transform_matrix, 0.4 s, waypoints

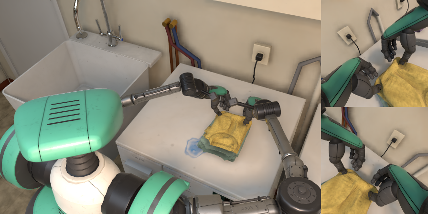R 614 -225 928, 4 24 -97, 97 24 9, 22, tips 15 29 124, 21 65 125, 4 65 125, -13 65 122, -27 68 109. L 615 -133 925, 1 -25 -97, -93 36 -10, 20, tips 15 -29 124, 21 -64 125, 4 -65 125, -13 -65 121, -28 -67 109. Base. Camera -197 -417 1831, 57 40 -71, 50 -86 -9
right matrix: -0.254 0.967 0.036 0.614 0.942 0.238 0.236 -0.225 0.219 0.094 -0.971 0.928; gripper: 0.022; thumb: 0.015 0.029 0.124; index: 0.021 0.065 0.125; middle: 0.004 0.065 0.125; ring: -0.013 0.065 0.122; little: -0.027 0.068 0.109
left matrix: -0.369 -0.930 0.006 0.615 -0.902 0.356 -0.246 -0.133 0.226 -0.096 -0.969 0.925; gripper: 0.020; thumb: 0.015 -0.029 0.124; index: 0.021 -0.064 0.125; middle: 0.004 -0.065 0.125; ring: -0.013 -0.065 0.121; little: -0.028 -0.067 0.109
base: 0.000 0.000 0.000

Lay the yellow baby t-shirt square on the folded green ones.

right matrix: -0.250 0.967 0.036 0.613 0.943 0.235 0.236 -0.227 0.219 0.093 -0.971 0.948; gripper: 0.026; thumb: 0.015 0.027 0.124; index: 0.021 0.067 0.126; middle: 0.004 0.067 0.125; ring: -0.013 0.068 0.122; little: -0.027 0.070 0.109
left matrix: -0.368 -0.930 0.006 0.615 -0.902 0.356 -0.246 -0.130 0.226 -0.096 -0.969 0.947; gripper: 0.027; thumb: 0.015 -0.027 0.124; index: 0.021 -0.067 0.125; middle: 0.004 -0.067 0.125; ring: -0.013 -0.068 0.122; little: -0.028 -0.069 0.109
